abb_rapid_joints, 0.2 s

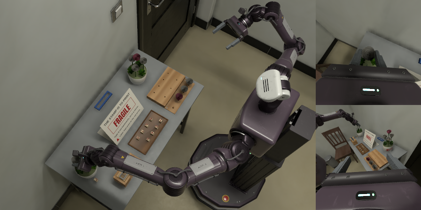R joints -12 67 57 123 -77 42 -101, 397 -267 1142, 41 83 -38, 87 -48 -13, 110. L joints 112 62 -123 60 -44 1 -67, 678 593 956, 62 23 -75, 36 -93 1, 38. Torso joints 649. Base. Camera 165 786 2565, 19 -37 -91, -84 -53 3
T_ROB_R: MoveAbsJ [-12.2,67.0,56.5,123.4,-76.6,42.0,-101.1], vmax, fine, tool0;
T_ROB_R: g_MoveTo 110.0;
T_ROB_L: MoveAbsJ [111.9,62.0,-122.8,60.5,-44.1,1.0,-66.5], vmax, fine, tool0;
T_ROB_L: g_MoveTo 38.0;
Set_torso [648.9];
Set_base [0.0,0.0,0.0];

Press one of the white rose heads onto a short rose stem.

T_ROB_L: MoveAbsJ [111.8,61.8,-122.8,60.1,-44.1,1.3,-66.5], vmax, fine, tool0;
T_ROB_L: g_MoveTo 47.2;
